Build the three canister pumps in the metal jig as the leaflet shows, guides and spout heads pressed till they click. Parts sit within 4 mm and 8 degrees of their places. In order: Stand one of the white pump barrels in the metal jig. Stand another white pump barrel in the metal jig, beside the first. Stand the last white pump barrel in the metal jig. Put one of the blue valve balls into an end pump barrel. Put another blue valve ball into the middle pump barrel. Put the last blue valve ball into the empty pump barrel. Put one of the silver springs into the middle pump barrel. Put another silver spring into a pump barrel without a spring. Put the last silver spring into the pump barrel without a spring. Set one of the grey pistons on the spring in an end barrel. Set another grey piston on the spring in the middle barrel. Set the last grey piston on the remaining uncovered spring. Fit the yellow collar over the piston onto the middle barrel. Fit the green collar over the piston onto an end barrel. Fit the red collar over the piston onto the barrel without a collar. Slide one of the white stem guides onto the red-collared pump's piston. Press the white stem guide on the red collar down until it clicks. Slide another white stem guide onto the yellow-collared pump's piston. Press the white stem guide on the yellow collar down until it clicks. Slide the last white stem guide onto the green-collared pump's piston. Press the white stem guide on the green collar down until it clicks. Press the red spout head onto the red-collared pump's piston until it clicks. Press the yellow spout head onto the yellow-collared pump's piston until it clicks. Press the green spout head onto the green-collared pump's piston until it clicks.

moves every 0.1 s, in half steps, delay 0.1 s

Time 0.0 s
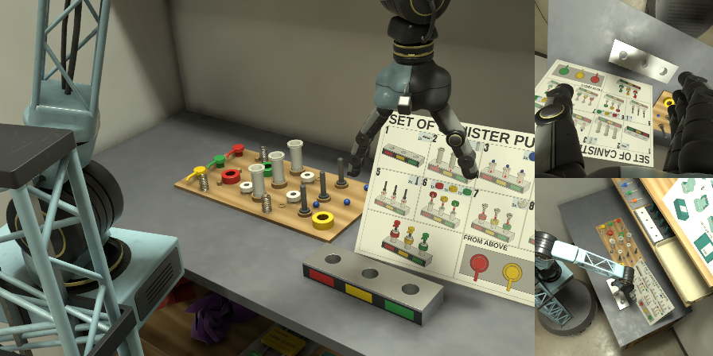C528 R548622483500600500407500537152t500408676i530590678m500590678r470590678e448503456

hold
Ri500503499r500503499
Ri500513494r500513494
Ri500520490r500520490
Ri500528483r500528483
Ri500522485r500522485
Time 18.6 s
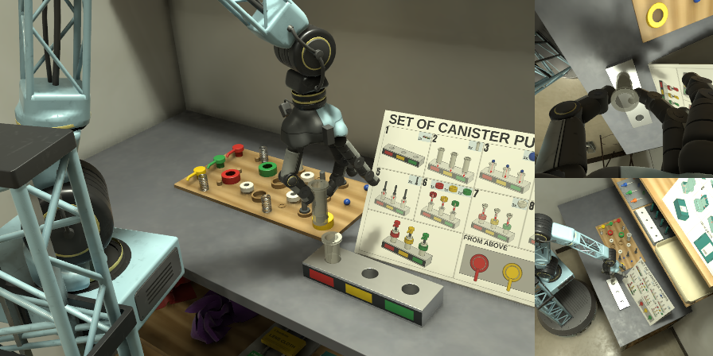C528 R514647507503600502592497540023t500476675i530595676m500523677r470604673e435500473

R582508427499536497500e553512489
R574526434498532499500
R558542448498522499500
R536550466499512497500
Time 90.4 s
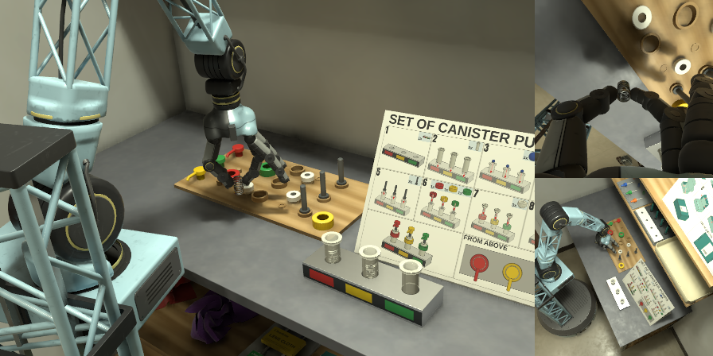C528 R471665558501600501599499517016t500479675i530606671m500518677r470600675e437504497

R575484408
R574482410
R575484408
R575486408498500499500
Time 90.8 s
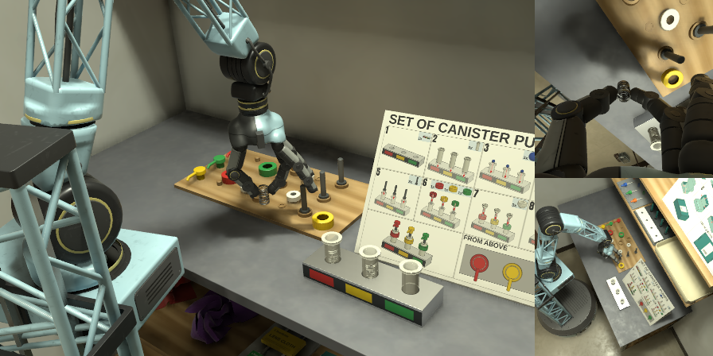C528 R486662539501600501599499517016t500479675i530606671m500518677r470599675e437502487

R577486409
R577486412
R579488413
R580490411
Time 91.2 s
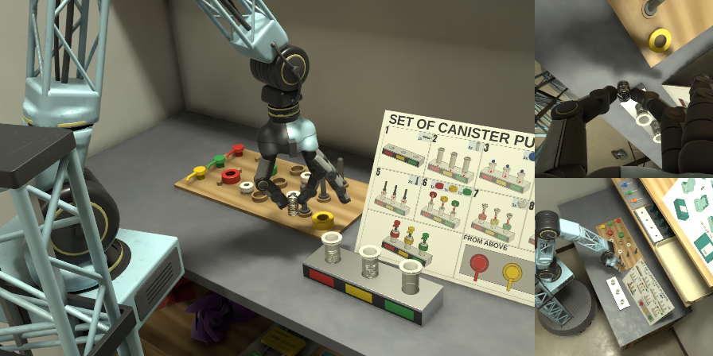C528 R501659521501600501599499517016t500479675i530606671m500518677r470599675e439501481

R582492412
R584492416
R584494416
R585496417499500497500
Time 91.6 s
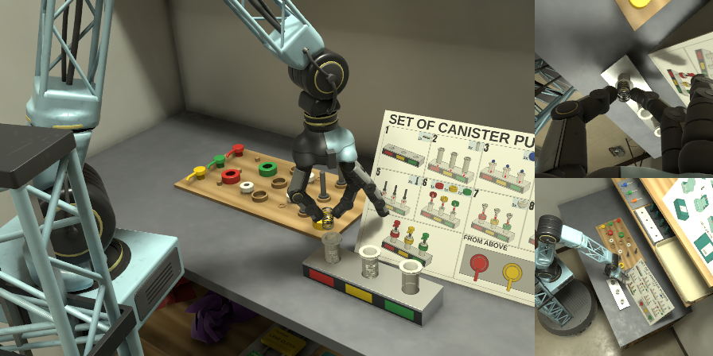C528 R518657504501600501599499517016t500479675i530606671m500518677r470599675e445503478

R587496418e545512479
R588498421e550516478
R588500424e552518479
R583502428
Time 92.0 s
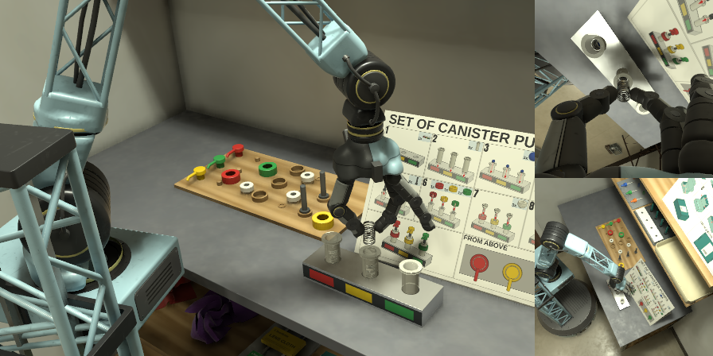C528 R535657488501600501599498517016t500479675i530606671m500519677r470599675e455506473

R574502439
R553502456
R531502475
R514500490
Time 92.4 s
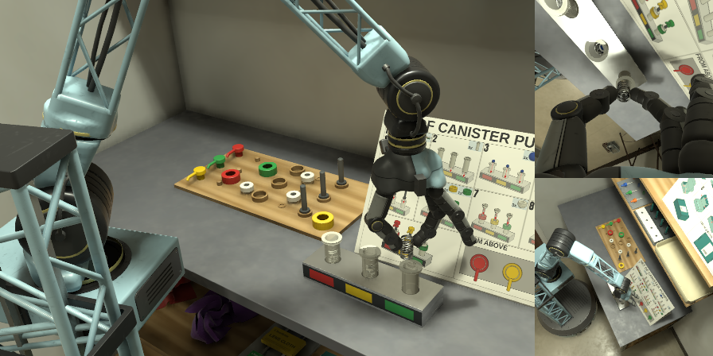C528 R547657479501600501599498517016t500479675i530606671m500519677r470599675e463509471

hold
R500500500499500497500
hold
R500500500498500499500
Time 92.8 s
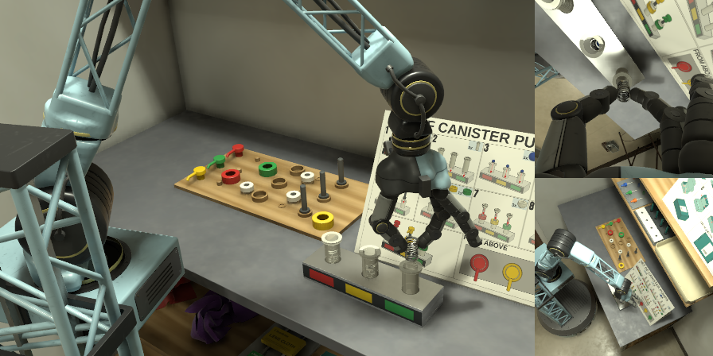C528 R547657478503600501599497517016t500479675i530606671m500519677r470599675e463509471

R500500500
hold
hold
hold
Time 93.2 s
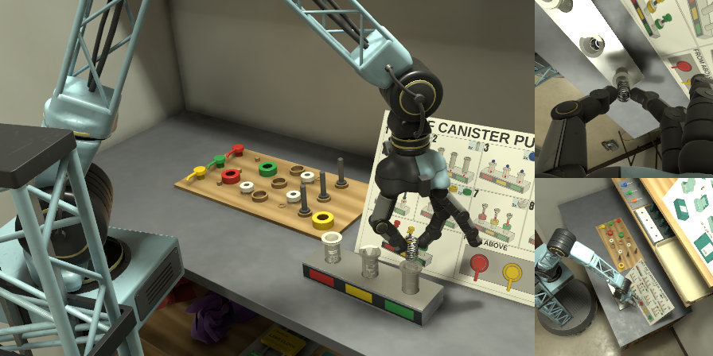C528 R547657478503600500599497517016t500479675i530606671m500519677r470599675e463509471

R498506499501500498500
R496512499
R496518499
R499522502
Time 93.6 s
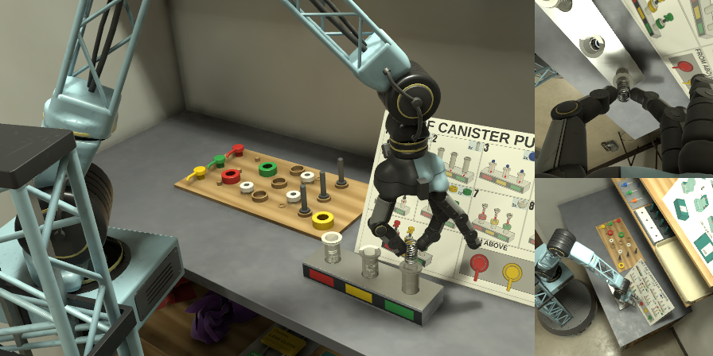C528 R547659478503600501599496517016t500479675i530606671m500519677r470599675e464509471

R500522500
R500522500
R500518500
R500516500
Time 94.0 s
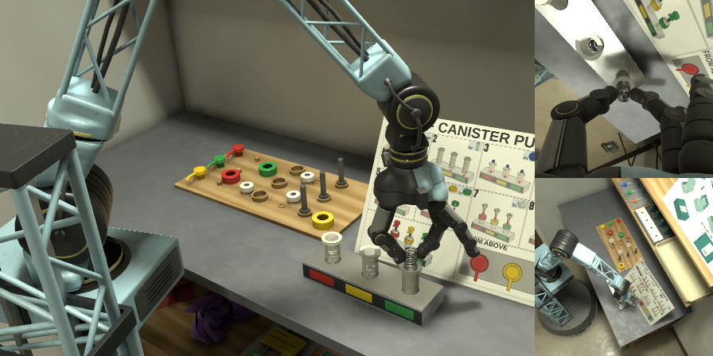C528 R547664478503600501599497517016t500479675i530606671m500519677r470599675e467511472

R500510500
hold
R500500500
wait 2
R500498500t500505498m500492497
Rt500501500m500499500
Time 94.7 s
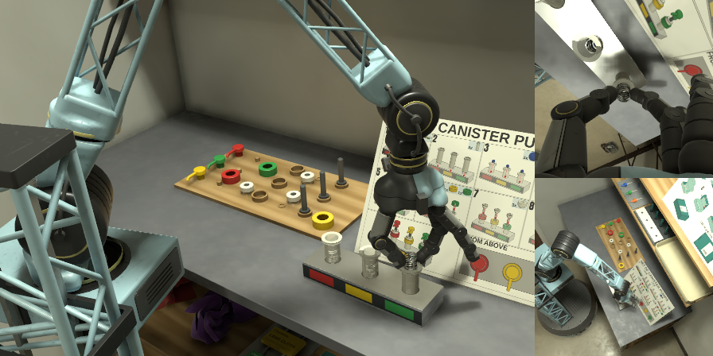C528 R547665478503600501599497517017t500479675i530606671m500519677r470599675e468511472

R500498500t500499500m500501500
Rt500499500
Rt500499500m500500499
Rt500499500m500500499
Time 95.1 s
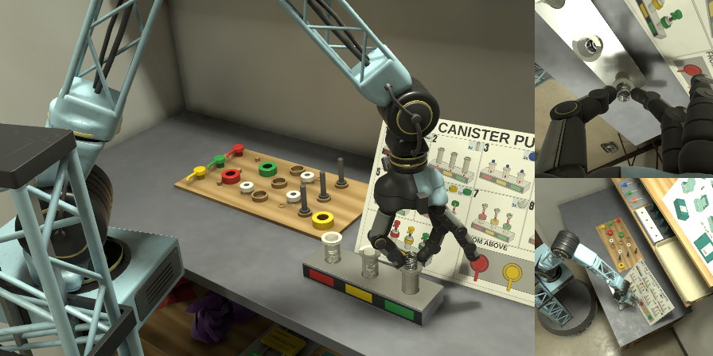C528 R547665478503600501599496517020t500477675i530606671m500521678r470599675e467511472

Rt500495500i500501499m500505500r500502499
R500496500t500493500i500510493m500507500r500513492
R500484500t500495500m500505501r500519488
R499466502t500501500i500511492m500500501r500519487
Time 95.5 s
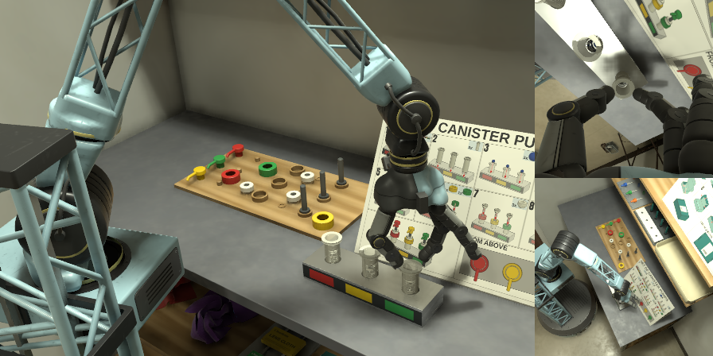C528 R547664478503600501599496517031t500472675i530613667m500526677r470610669e467511472

R496440502t500502500i500507494
R486428510i500506495r500506494
R460442531i500505496r500505496
R432470556i500508493r500504496
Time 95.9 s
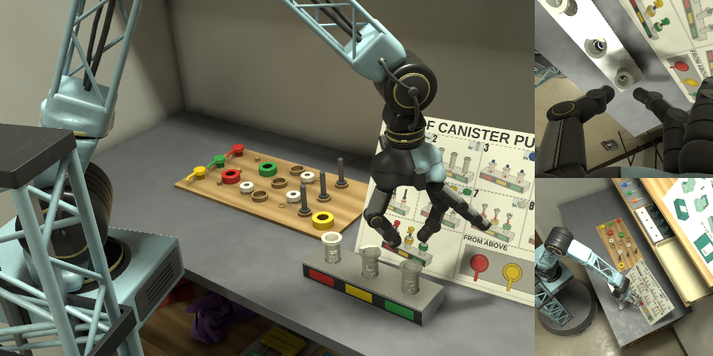C528 R544652480504600501599496517028t500473675i530619662m500525678r470620661e456506471

R418492573i500505496r500503497
R415498578i500503497r500505496
R418498580502498501500r500503497
R419496583
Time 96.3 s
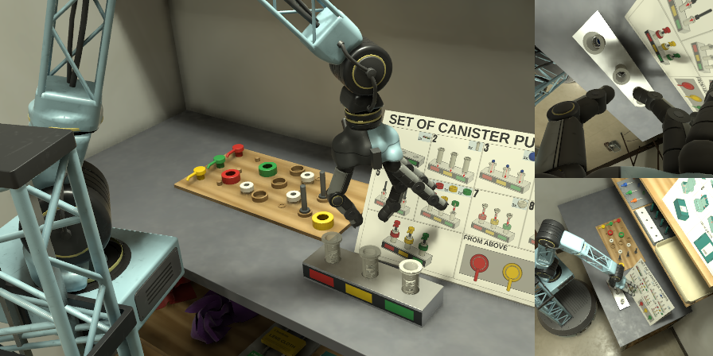C528 R527651496504600501598496517028t500473675i530624657m500524678r470621660e444502474

R421494584r500505496
R421492584r500505496
R422490585501498503500
R425492589r500501499
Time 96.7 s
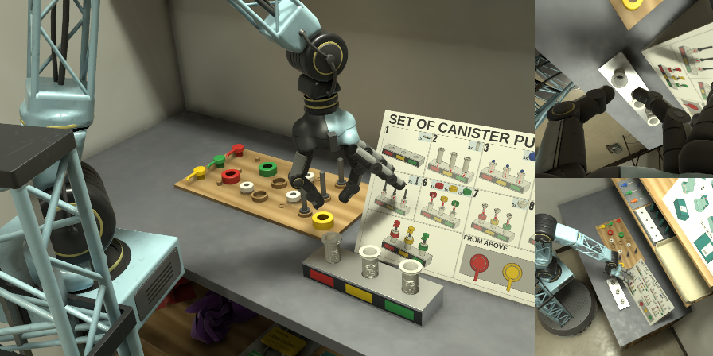C528 R511649513504600501598496518028t500473675i530625657m500524678r470624657e435500476

R433500595r500501499
R444508600501498503500
R458518604e527510532
R473528607501496503500
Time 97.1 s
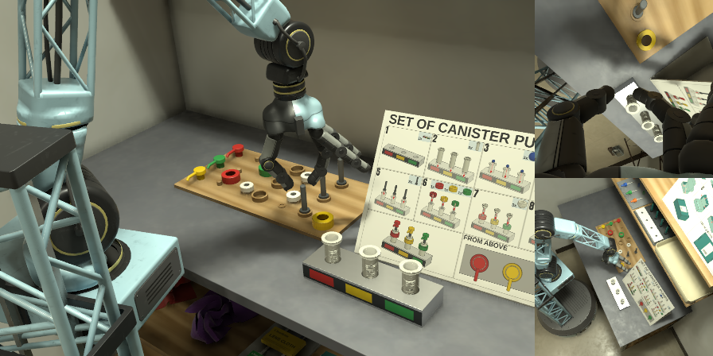C528 R500650532503600500598497519028t500473675i530625657m500524678r470623658e435500481

R493540605501494503500
R507546603501490503500
R519550594501490503500
R523546578501492503500
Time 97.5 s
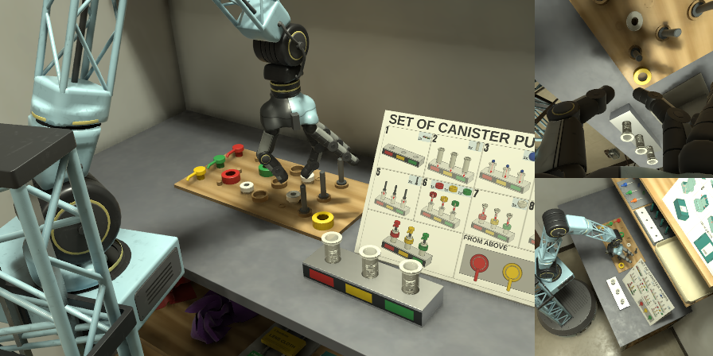C528 R500659553501600499597500525028t500473675i530625657m500524678r470623658e447506494

R523534553
R516520530
R508508510
hold
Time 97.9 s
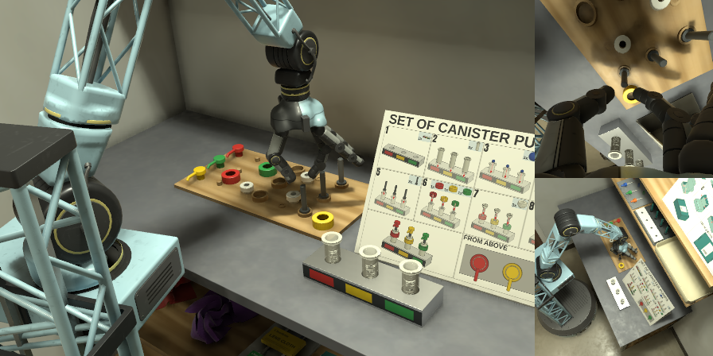C528 R503664560500600499596500526028t500473675i530625657m500524678r470623658e454511501

R500500500
hold
R500500500
R500508500
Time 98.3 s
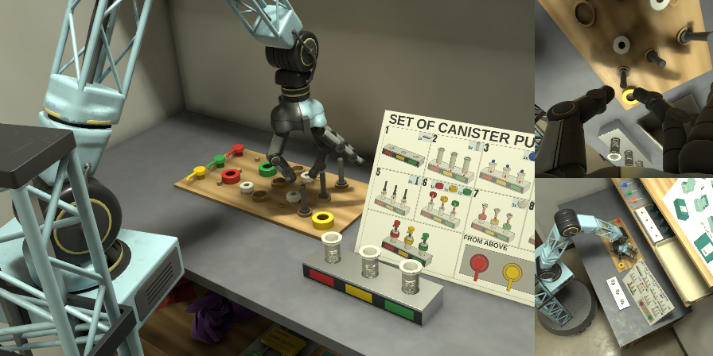C528 R503664561500600500597500526028t500473675i530625657m500524678r470623658e454511501

R500518500
R497530501
R497538501m500499500
R499536502t500503501m500495500
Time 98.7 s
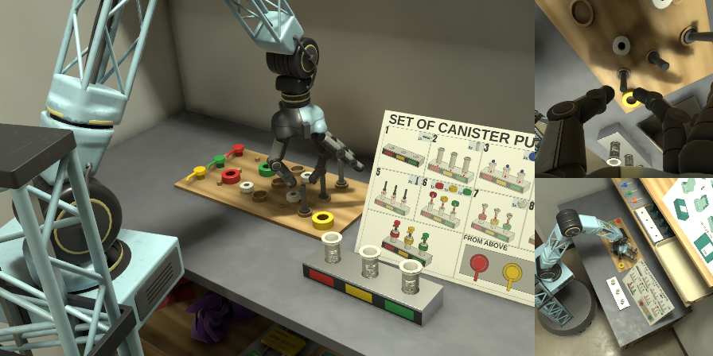C528 R503669561500600500596500526027t500473675i530625657m500524678r470623658e456513503

R500528500t500504501m500494500
R500516500m500494500
Rt500505500m500494500
Rt500506500m500494500
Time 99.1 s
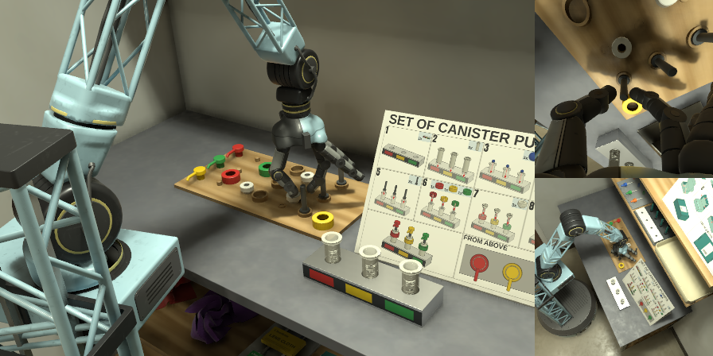C528 R503673561500600500597500526017t500477676i530625657m500518678r470623658e458514506

Rt500506500m500494500
Rt500506500m500494500
Rt500502499m500496498r500501499
Rt500506497i500496504m500489495r500499501
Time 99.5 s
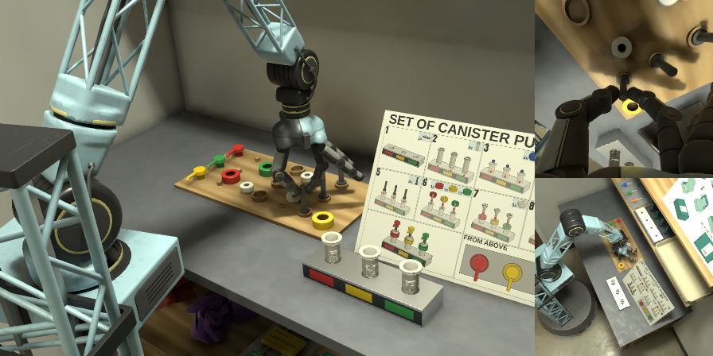C528 R503673561500600500597500526009t500482677i530625657m500514679r470623658e458514505

Rt500511495i500493506m500481491r500495504
Rt500513494i500493506m500479490r500492507
Rt500514494i500492506r500491507
Ri500492506r500492506
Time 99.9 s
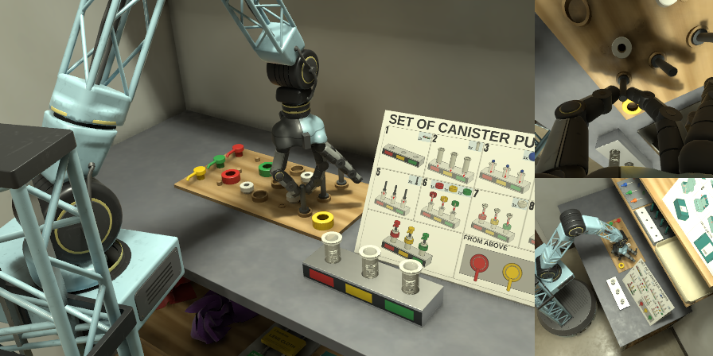C528 R503673561500600500597500526007t500482675i530618663m500513678r470616664e458514505

R500496500t500513495i500492506r500492506
R500486500i500492505r500492505
R501470496i500492505
R497450479i500492505r500498501
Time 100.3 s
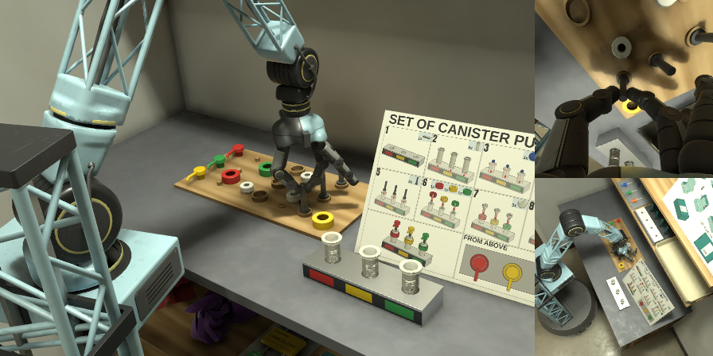C528 R503671561500600500596500526007t500483675i530607670m500513678r470606671e457513504

R495438456i500492505r500496502
R491438430501500498500r500495503
R492444411
R495452401
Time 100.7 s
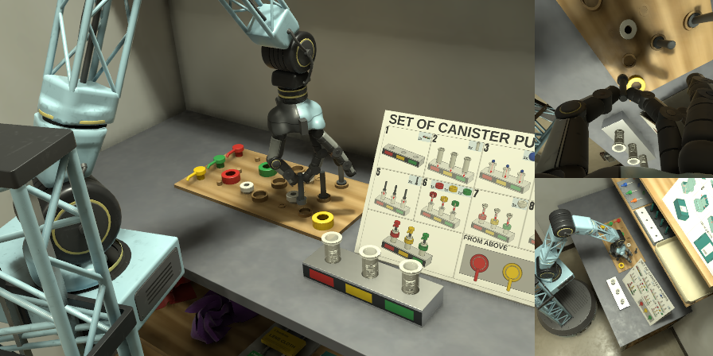C528 R502659548501600501596498526007t500483675i530600675m500513678r470602674e446505492

R502456398500500500500
R510464397
R520468396499500497500
R532474397499500497500
